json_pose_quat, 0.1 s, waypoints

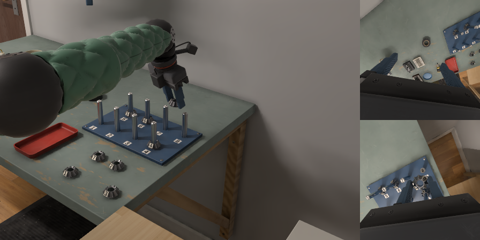R 916 63 135, 27 15 -95, 46 -89 0, 39. L 704 456 344, 0 0 -100, 0 -100 0, 110. Camera 688 -911 625, 21 85 -48, 97 -23 3
{"right": {"position": [0.916, 0.063, 0.135], "rotation": [0.039, -0.960, -0.231, -0.152], "gripper": 0.039}, "left": {"position": [0.704, 0.456, 0.344], "rotation": [0.001, 1.000, 0.001, -0.001], "gripper": 0.110}}

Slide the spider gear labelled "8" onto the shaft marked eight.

{"right": {"position": [0.940, 0.066, 0.129], "rotation": [0.043, -0.952, -0.262, -0.155], "gripper": 0.000}, "left": {"position": [0.703, 0.456, 0.345], "rotation": [0.000, 1.000, 0.001, 0.000]}}
